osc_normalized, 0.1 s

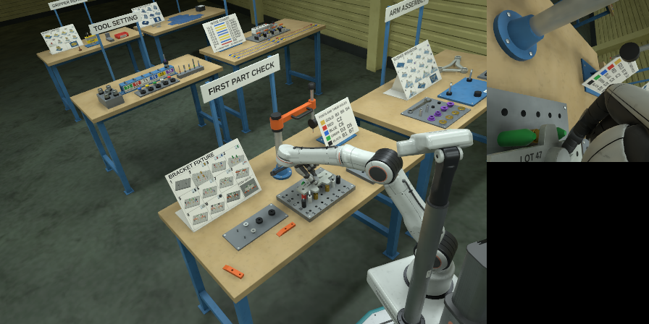R 642 207 108, -18 -47 -86, 93 -36 0, 19, tips 22 39 176, 22 94 178, 9 64 89, -14 61 79, -31 59 72. Base. Camera -630 732 1211, 81 -13 -57, -25 -96 -14

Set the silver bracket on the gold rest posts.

[-0.002, -0.003, -0.016, 0.000, 0.000, 0.000, 0.94, 0.000, 0.000, 0.000, 0.000, 0.000, 0.000, 0.000, 0.000, 0.000, 0.000, 0.000, 0.000, 0.000, 0.000, 0.000, 0.000, 0.000, 0.000]
